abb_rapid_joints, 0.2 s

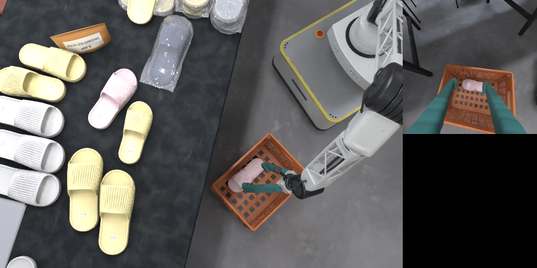R joints -30 47 113 -47 27 -29, 804 274 361, 18 -27 -94, -96 -23 -12, 109. Torso joints 142. Camera 1101 251 2092, -10 -16 -98, -86 52 0
MoveAbsJ [-30.0,46.7,112.8,-46.8,26.7,-29.2], vmax, fine, tool0;
g_MoveTo 109.5;
Set_torso [142.2];

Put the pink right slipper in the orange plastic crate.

MoveAbsJ [-28.9,42.0,114.4,-42.0,26.2,-36.6], vmax, fine, tool0;
g_MoveTo 114.5;
